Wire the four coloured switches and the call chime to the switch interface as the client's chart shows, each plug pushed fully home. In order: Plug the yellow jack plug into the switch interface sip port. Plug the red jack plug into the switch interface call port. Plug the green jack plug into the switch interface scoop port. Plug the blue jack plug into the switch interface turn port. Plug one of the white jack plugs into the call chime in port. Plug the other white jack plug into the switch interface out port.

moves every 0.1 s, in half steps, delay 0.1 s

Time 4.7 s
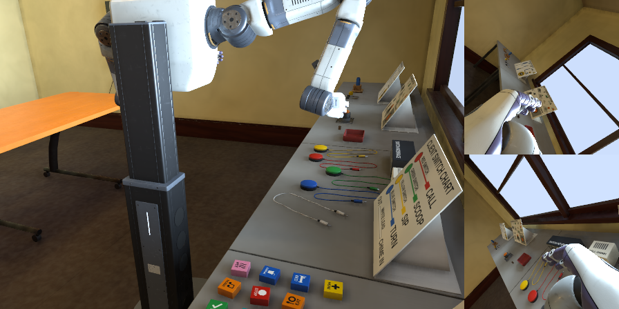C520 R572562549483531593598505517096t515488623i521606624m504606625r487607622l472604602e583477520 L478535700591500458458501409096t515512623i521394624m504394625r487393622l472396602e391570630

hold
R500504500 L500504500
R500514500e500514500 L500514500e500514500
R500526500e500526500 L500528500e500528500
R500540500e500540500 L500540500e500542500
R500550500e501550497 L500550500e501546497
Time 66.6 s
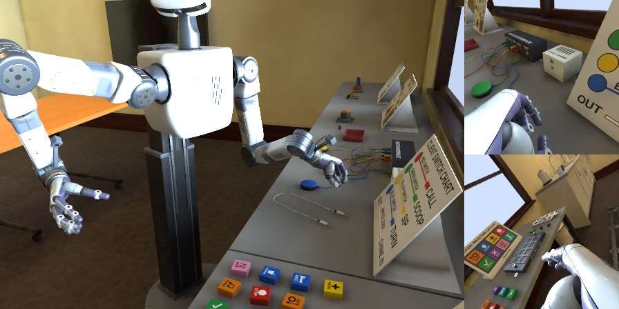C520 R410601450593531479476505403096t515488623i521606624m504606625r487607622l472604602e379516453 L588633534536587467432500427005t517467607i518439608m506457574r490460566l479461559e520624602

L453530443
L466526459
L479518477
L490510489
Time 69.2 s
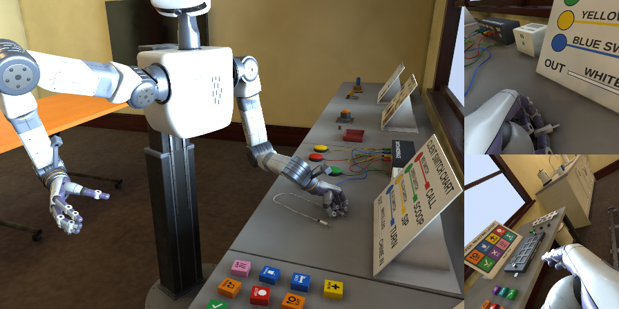C520 R410601450593531479476505403096t515488623i521606624m504606625r487607622l472604602e379516453 L585651518532587462424500436002t518467607i519442608m506457574r490460566l479461559e524623598

L499480498t500498500i500503500m500500497r500500497e524494503
L502462499t500499500i500502500m500500497r500500497l501500498e532492502
L503444501m500500497l500499498e527492495
L500446500r500499498e516496492
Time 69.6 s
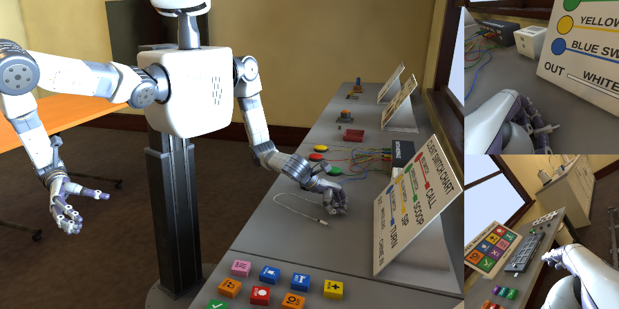C520 R410601450593531479476505403096t515488623i521606624m504606625r487607622l472604602e379516453 L585647518532587462424500436001t518466606i518443608m506457570r490460563l479461556e528623598

L500468500t500498499i500503499m500499499
hold
hold
L521488510500494500500
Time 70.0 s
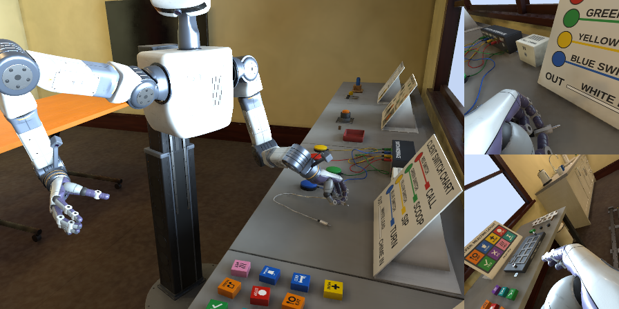C520 R410601450593531479476505403096t515488623i521606624m504606625r487607622l472604602e379516453 L585641518532587462424500436001t518466606i518443608m507456568r490459561l478460555e530622597

L543476523500486500500t500497499i501504498m500500499r500499499l500500499
L566464538501480502500t500496499m500500498r500499498
L578462548501476502500m500500497l500499498e538488492
L583464563503472501500r500499498e541486502
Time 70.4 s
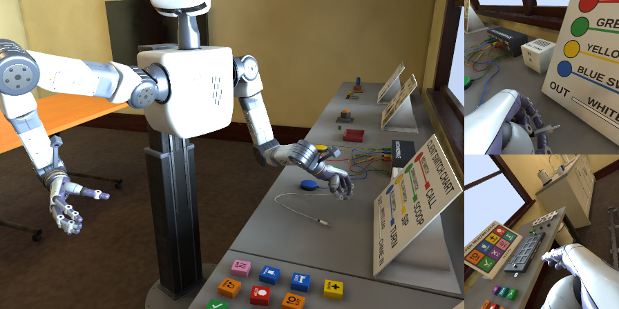C520 R410601450593531479476505403096t515488623i521606624m504606625r487607622l472604602e379516453 L592637522534587464429499430001t518466606i519444608m507456567r490459560l478460554e532621596

L580474578503470501500e536488513
L568490589501472502500e521492528
L559500598501472502500e514494536
L553506601503472501500e509494540
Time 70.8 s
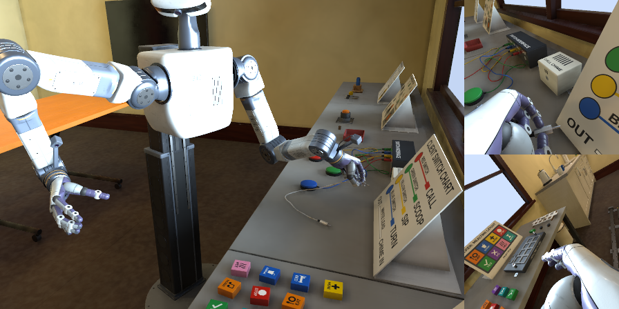C520 R410601450593531479476505403096t515488623i521606624m504606625r487607622l472604602e379516453 L607632537539588472443499418001t517466606i519444608m507456565r490458558l478459553e539619598

L553508601503470501500e510492538
L557516595503472501500
L562522583502474504500
L561534554501480502500
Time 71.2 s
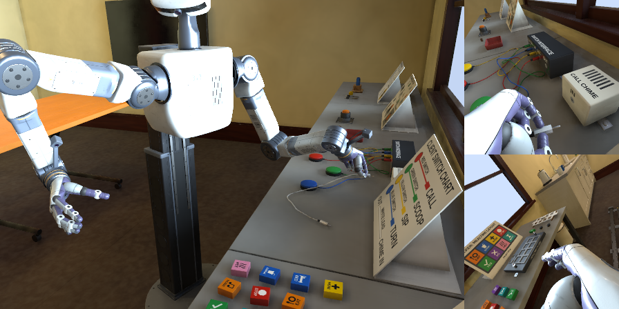C520 R410601450593531479476505403096t515488623i521606624m504606625r487607622l472604602e379516453 L618633556543588481460500408001t517466606i519444608m507456565r490458558l478459553e541618606

L557538525500486500500t501495498i500505498m500499499r500500499l501500499
L544538502t502494497i501505497m500499498
L530528494502498499500t501493497i501506497r500499498
L514516493t501492496i501507496
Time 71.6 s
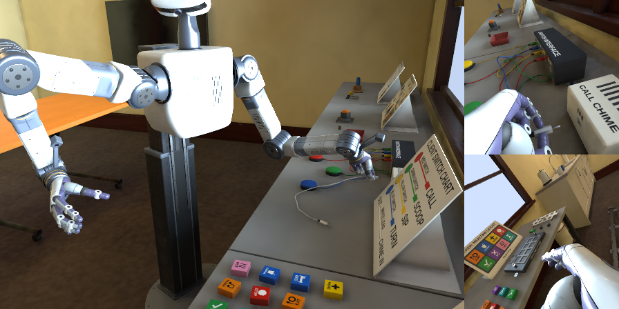C520 R410601450593531479476505403096t515488623i521606624m504606625r487607622l472604602e379516453 L628639564543589485469500405001t517465606i519444608m507455564r490458558l478459552e544617605

Lt501493497i501506497l500499499
Lt501497498i501504498
hold
Lm500500501r499500501l500501501
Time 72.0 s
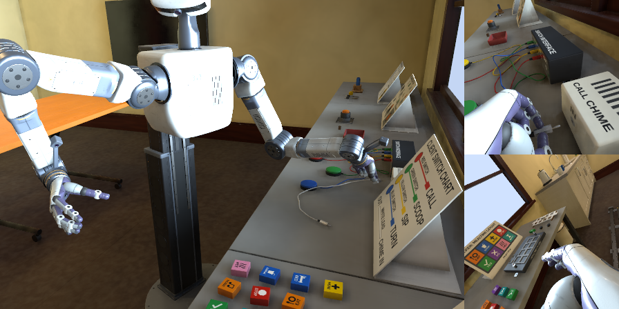C520 R410601450593531479476505403096t515488623i521606624m504606625r487607622l472604602e379516453 L631642563544589486469500405000t518465606i519444608m507455563r490457556l478458551e544616603

Lt500496499
L504500500501498502500
L513498495502498508500
L519496493503498510500
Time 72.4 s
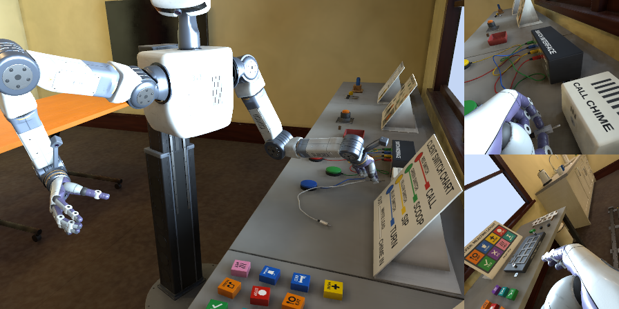C520 R410601450593531479476505403096t515488623i521606624m504606625r487607622l472604602e379516453 L631642563543589487470500405001t518465606i519444608m507455564r490457557l478459552e545616603

L520498490502500508500
L516500492503500505500
L514498493
L513498495
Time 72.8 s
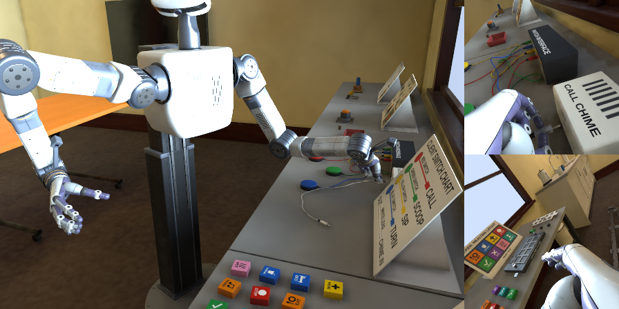C520 R410601450593531479476505403096t515488623i521606624m504606625r487607622l472604602e379516453 L634642562539592488470500405001t518465606i519444608m507455564r489457557l478459552e549614599

L512500494e513492495
L511500495
hold
Lt502495498
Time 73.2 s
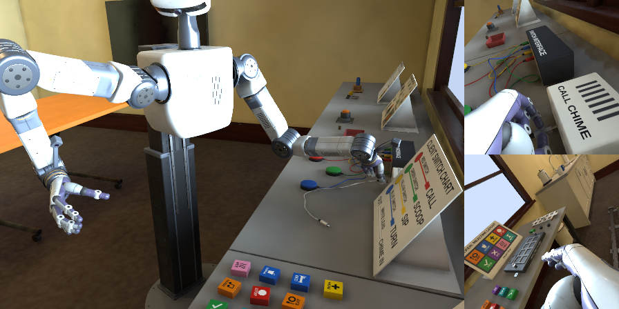C520 R410601450593531479476505403096t515488623i521606624m504606625r487607622l472604602e379516453 L636642561538592489471501404001t517465606i519444608m507455564r489457557l478459552e551613598

L502500499i501505497m500500499r500500499
Lt502494497i501506496l500499499
Lt502493497i501507496
Lt502490495i502510494
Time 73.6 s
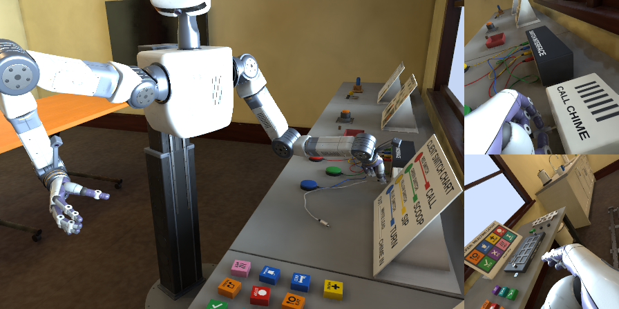C520 R410601450593531479476505403096t515488623i521606624m504606625r487607622l472604602e379516453 L637642561538592489470501404000t518465606i519444608m507455564r490457557l478459552e551613598

L504500498t503483490i504515489m500500501r500500501l501501501
L506500499t503479487i504519486
L509498495i504520485m499500500r500500499l501500500
L512498496t504478486m500500499
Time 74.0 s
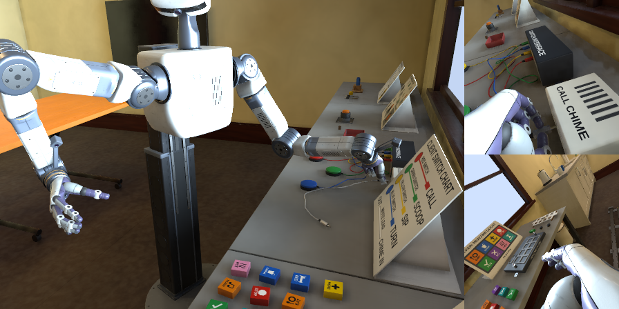C520 R410601450593531479476505403096t515488623i521606624m504606625r487607622l472604602e379516453 L637642560538592489470500405000t517464606i519444608m507455564r490457557l478459552e551613598

L517500494
L519500493
L521498494
L523498493
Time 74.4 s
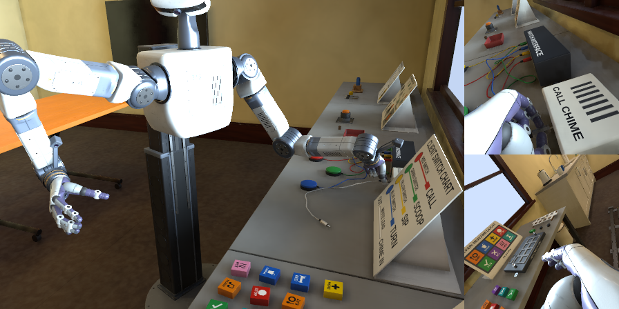C520 R410601450593531479476505403096t515488623i521606624m504606625r487607622l472604602e379516453 L638642560538592489470501405000t517464606i518444608m507455563r490457556l478458551e552612596

L521500494t506480488i505521484
L513500495
L506498499t505480487
L503498501
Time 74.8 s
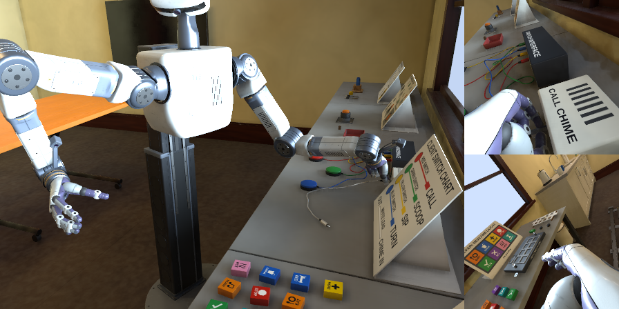C520 R410601450593531479477505403096t515488623i521606624m504606625r487607622l472604602e379516452 L640642559538592489470501405000t515463605i518443609m507455563r490457556l478458551e553612595

L496500502
L493498504
hold
hold
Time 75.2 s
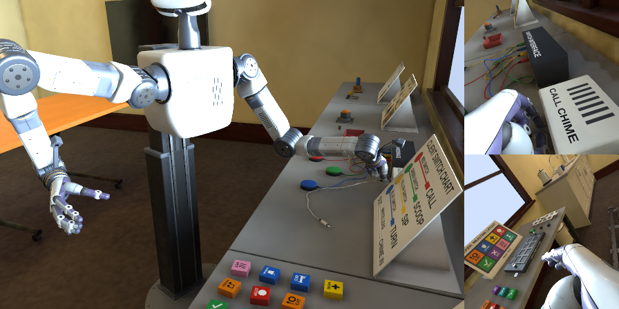C520 R410601450593531479476505403096t515488623i521606624m504606625r487607622l472604602e379516453 L639642559538592488470501405000t516463606i519444609m507455563r490457556l478458551e552612596

hold
L496498502t501489494i502511493
L498498501t500500499i500501500
L499496503t500502500i500498500
L500496504t500504501i500496500
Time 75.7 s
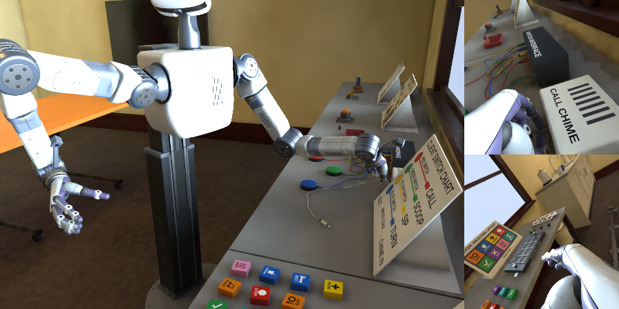C520 R410601450593531479476505403096t515488623i521606624m504606625r487607622l472604602e379516453 L639642560538592489470501405000t517464606i518444609m507455563r490457556l478458551e552612596

Lt500504501i500496499
Lt500503500
Lt500500499i499497500m500501503r500501502l500501501
Lt501499500i500499500m500501507r500503503l501503503
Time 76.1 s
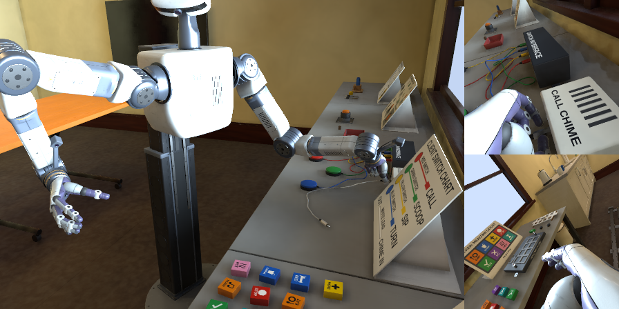C520 R410601450593531479476505403096t515488623i521606624m504606625r487607622l472604602e379516453 L639641560538592489470501405006t517468607i518440608m507455563r490457556l478458551e552612596

Lm500502507r500502506l501502505
L497488499m500500507r500501504l500501503
L491468500m500500505l500500502
L470454490499502498500r500500502l500500502
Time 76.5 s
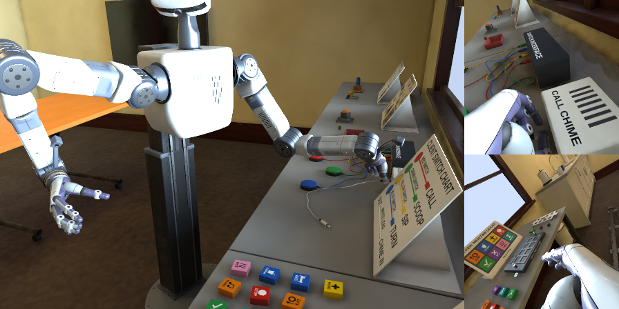C520 R410601450593531479476505403096t515488623i521606624m504606625r487607622l472604602e379516453 L639640560538592489470501405005t517467607i518438608m507457571r490460561l478461555e552612596

L442452473499508498500e484510508
L417464455499514498500r500500502e472518507
L405480441499520498500r500500502l501500502e462522506
L401494433496524497500r500500502e456524502
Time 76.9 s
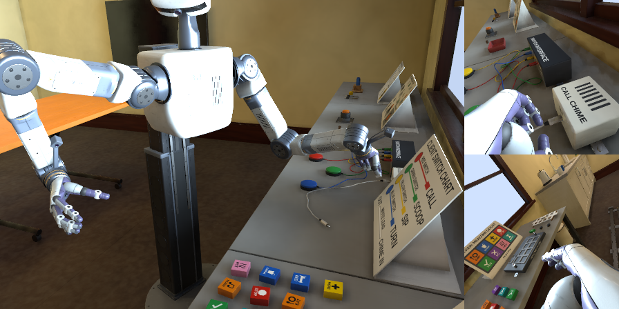C520 R410601450593531479476505403096t515488623i521606624m504606625r487607622l472604602e379516453 L627632554539591486465500406005t517467607i518438608m507457574r490460563l478461557e550614598

L400500432496526497500r500500502e455522500
L401502433496526497500l500500501e443526489
L401502433498526496500r500500501e434526480
L400500432498526496500
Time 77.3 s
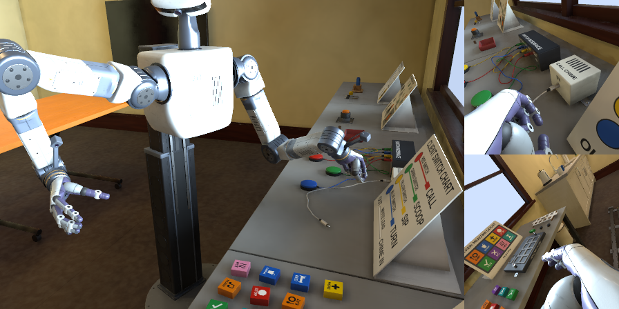C520 R410601450593531479476505403096t515488623i521606624m504606625r487607622l472604602e379516452 L610631542538590478451500413005t517467607i518438608m507457574r490460565l479461559e541618597

L401500433498526496500
L404502434496524497500
L401504433496524497500e463510489
L401508433496526497500
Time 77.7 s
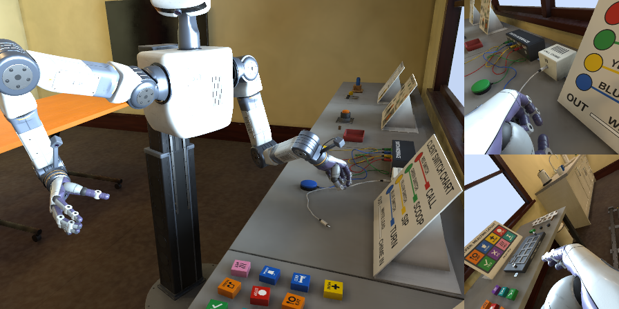C520 R410601450593531479476505403096t515488623i521606624m504606625r487607622l472604602e379516452 L589631527535589470435500424005t517467607i518438608m507457574r490460566l479461559e530622594

L404516434496526497500
L414526440497520499500
L426532450499514498500e466504486
L441530463e476502488
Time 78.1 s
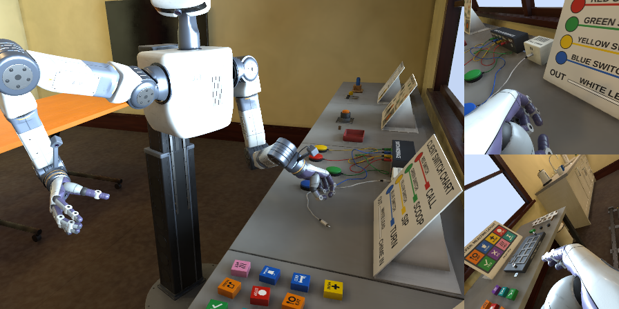C520 R410601450593531479476505403096t515488623i521606624m504606625r487607622l472604602e379516452 L571635514532587463425500434005t517467607i518438608m507457574r490460566l479461559e522624591

L457526472
L473518482
hold
hold
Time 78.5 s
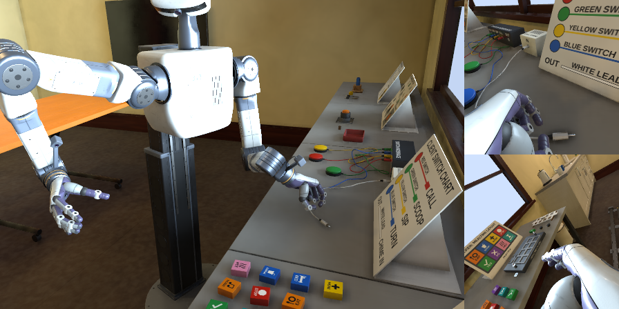C520 R410601450593531479476505403096t515488623i521606624m504606625r487607622l472604602e379516453 L563640509532587463423500436005t517467607i518438608m507457574r490460566l479461559e518624589

hold
L510510493498512501500t500503500i499497500
L517520485499524503500
L521528480501532502500
L519530479500530500500i500499499
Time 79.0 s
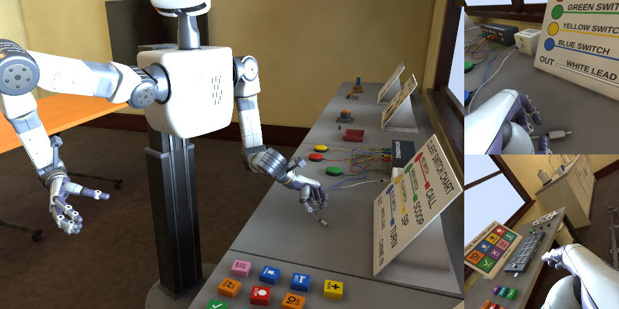C520 R410601450593531479476505403096t515488623i521606624m504606625r487607622l472604602e379516453 L564641507528587460419500442008t517469607i518436608m507457574r490460566l479461559e519624590

L516532483500526500500e531496525
L513534487500520500500e539494523
L509530491500512500500e537492515
L504526496e526494512
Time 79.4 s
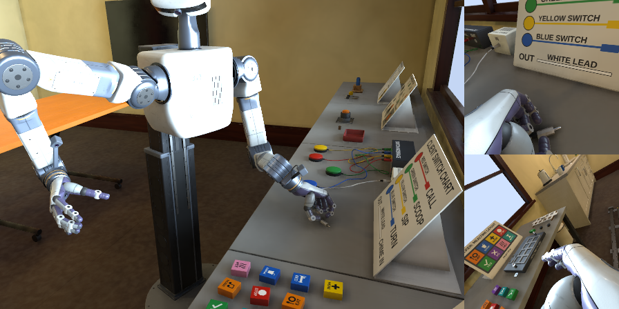C520 R410601450593531479476505403096t515488623i521606624m504606625r487607622l472604602e379516453 L567647504521588457410500456009t517470607i518435608m507457574r490460566l479461559e525623595

L502514499e512498505
Le506500504
hold
L500502500t500501500
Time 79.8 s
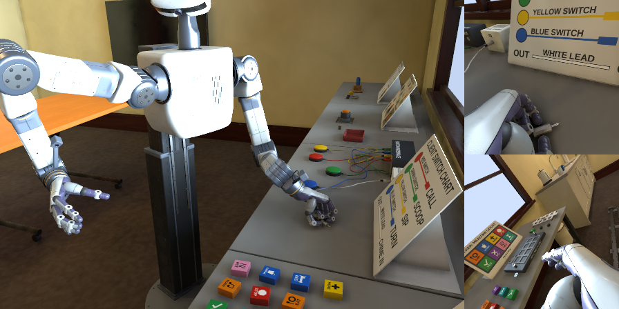C520 R410601450593531479476505403096t515488623i521606624m504606625r487607622l472604602e379516452 L568651503520587456409500459009t518470606i518435607m507457574r490460566l479461559e528622596

hold
Lt500495500i501505500
Lt500495500
hold
Li500505500
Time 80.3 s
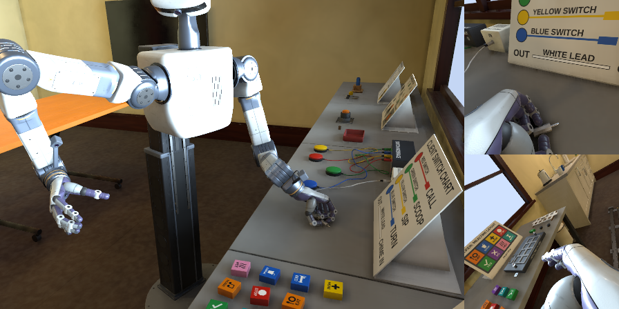C520 R410601450593531479476505403096t515488623i521606624m504606625r487607622l472604602e379516452 L568651503520587456409500459005t518467606i518439608m507457574r490460566l479461559e529622596

hold
Lt499501500i500505500
Lt500501499i500500499
Lt500498498i500502498m500500497r500500497l500500498
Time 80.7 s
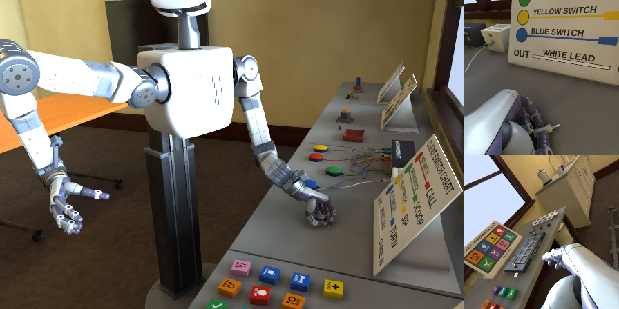C520 R410601450593531479476505403096t515488623i521606624m504606625r487607622l472604602e379516452 L568651503520587456409500459002t518466606i518443608m507457574r490460566l479461559e529622596

L500494500l501500497
L500480500t500497500i500502500m500500497r500500497
L500462500t500499500m500500497r500500497l501499497
L499442498m500500497
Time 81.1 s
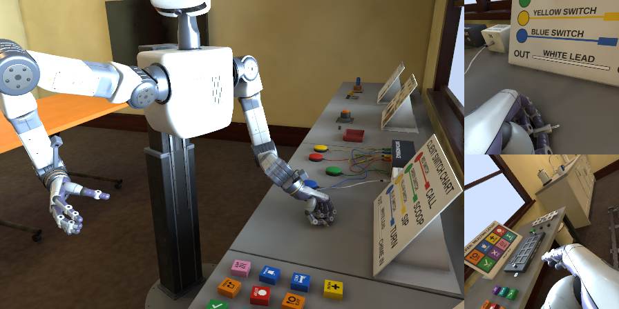C520 R410601450593531479476505403096t515488623i521606624m504606625r487607622l472604602e379516452 L568650503520588456409500459001t518465605i519443607m507456571r490460563l479461557e529622596

L499444498t500498499r500499498l500499499
L499468498
L500492500
hold
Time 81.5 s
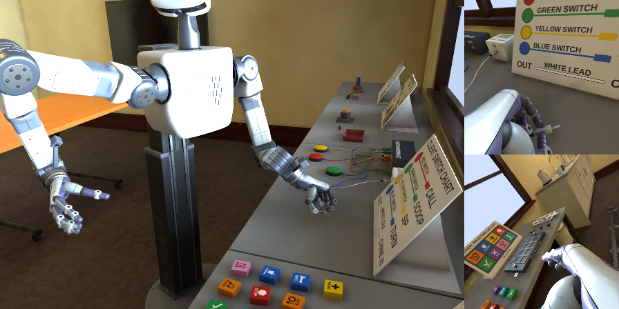C520 R410601450593531479476505403096t515488623i521606624m504606625r487607622l472604602e379516452 L568640503520587456409500459001t518466606i518443608m507456568r490459561l479460555e529622594

hold
L523494515500494500500t501497499i501504498l500500499
L548486532500488500500m500499499r500499499e521494514
L572478549500482500500m500499498r500499498l500499498e531492520
L583474559500478500500t500496499m500499498r500499498e534490523
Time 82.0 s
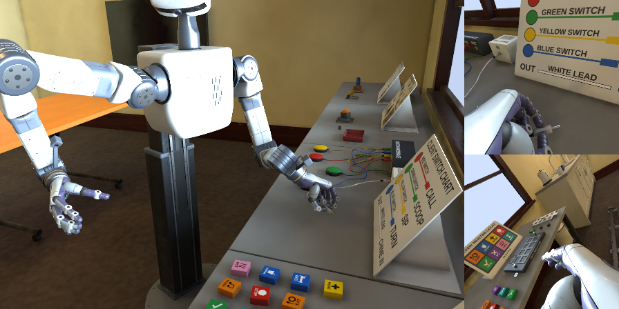C520 R410601450593531479476505403096t515488623i521606624m504606625r487607622l472604602e379516452 L572639506521588457410500455001t518466606i519444607m507456568r490459560l479460554e531622595

L593472565501476502500m500500498e533488521
L594472567501474502500r500500499l500500499e534488519
L592474572500474500500e531488522
L584478578500474500500e528488528
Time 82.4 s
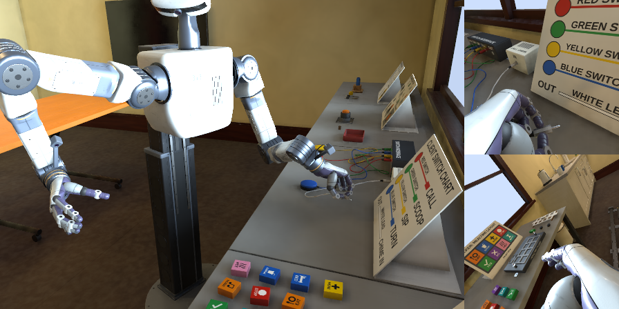C520 R410601450593531479476505403096t515488623i521606624m504606625r487607622l472604602e379516453 L587635517526588460417499444001t518465606i519444607m507455565r490458558l478459553e537619599

L575486590502474499500e520488539
L566494599503474501500e513490547
L557502603503474501500e505492554
L556504606500474500500e501490555
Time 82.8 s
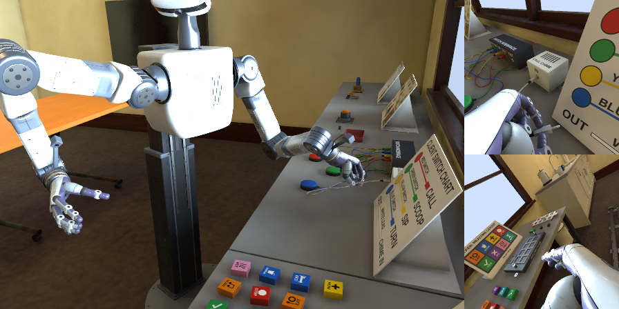C520 R410601450593531479476505403096t515488623i521606624m504606625r487607622l472604602e379516453 L604631536533588466430499429001t518465606i519444607m507456565r490458558l478459552e541617607

L554504607500474500500e501490555
L552504608500474500500e502488553
L552504608503474501500
L552504608503474501500
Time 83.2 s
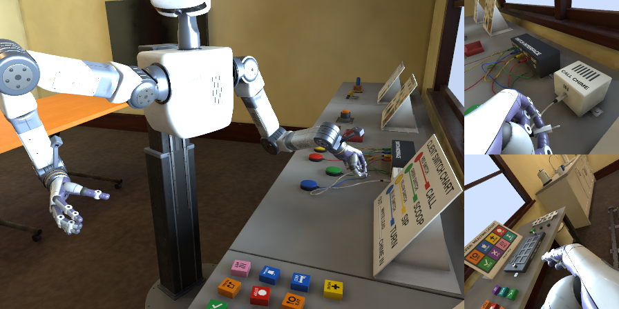C520 R410601450593531479476505403096t515488623i521606624m504606625r487607622l472604602e379516453 L615632557538588472443499418001t518465606i519444607m507456565r490458558l478459552e542615617

L554504607503474501500
L551504606500474500500e502484539
L553504605502476499500e506482538
L553504605502476499500e508482534
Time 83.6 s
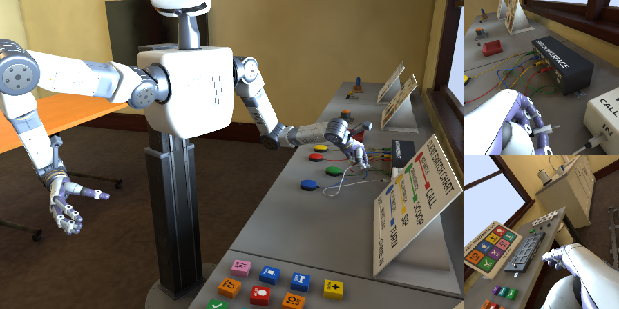C520 R410601450593531479476505403096t515488623i521606624m504606625r487607622l472604602e379516453 L625633578542589480458499409001t518465606i519444607m507456565r490458558l478459552e542613625

L557510599502478499500e512484523
L560518588500480500500t501496498m500500499r500499499e516486514
L561530559500488500500t501495498e520490499
L556538527500494500500t501494497i500505498l500499499e524494486
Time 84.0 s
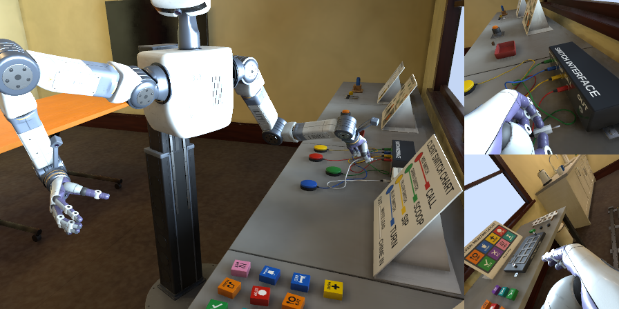C520 R410601450593531479476505403096t515488623i521606624m504606625r487607622l472604602e379516453 L636635598544589487472500404001t518465606i519444607m507456565r490458558l478459552e543610630

L544538502m500499499r499500499
L530528494t501493496i501506497
L514514493t501492496i501507496
L505504497t501495498i501505497m500500499r500499499
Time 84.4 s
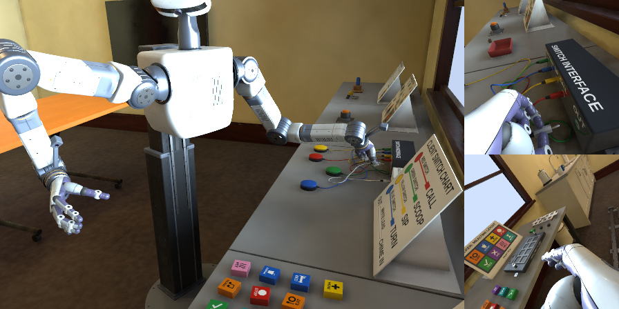C520 R410601450593531479476505403096t515488623i521606624m504606625r487607622l472604602e379516453 L645641601544589488474499403000t518465606i518444608m507455564r490457557l478458551e548609627

Lt501497499i501504498
Lm500501500
Lm500500501r500501501
L504500496502502504500l501501501
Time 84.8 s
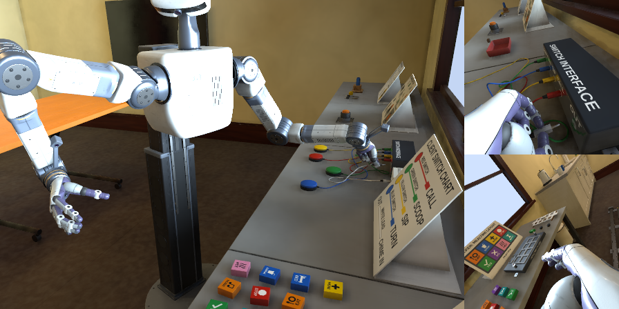C520 R410601450593531479476505403096t515488623i521606624m504606625r487607622l472604602e379516453 L646642601545589488474500403000t519465606i519444608m507455563r490457556l478458551e548609627

L512500492504508507500
L519498488505510511500
L521498489503508510500
L520498490501506506500
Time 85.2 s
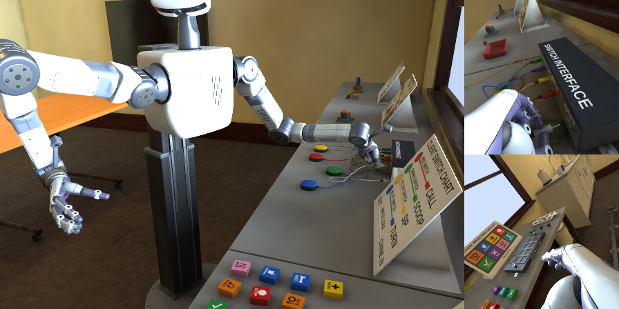C520 R410601450593531479476505403096t515488623i521606624m504606625r487607622l472604602e379516452 L647642600542590488471500404000t519465606i519444608m507455564r490458557l478459552e551608626

L514500493
L512500494
L512500494
L511500495
